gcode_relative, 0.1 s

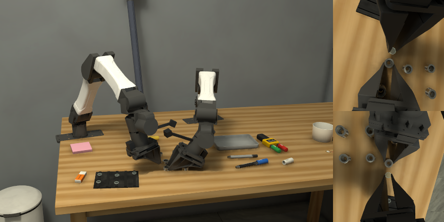R 472 -94 801, 8 24 -97, 98 17 12, 14. L 479 -50 775, -14 -49 -86, -98 19 5, 23. Camera 1620 -537 1427, -87 36 -34, 37 93 2

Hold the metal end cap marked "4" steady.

T1 G91 G1 X0.9 Y6.7 Z-2.3 A0.0 B0.0 C0.0 S12.7
T2 G91 G1 X0.0 Y0.0 Z0.0 A0.0 B0.0 C0.0 S21.6
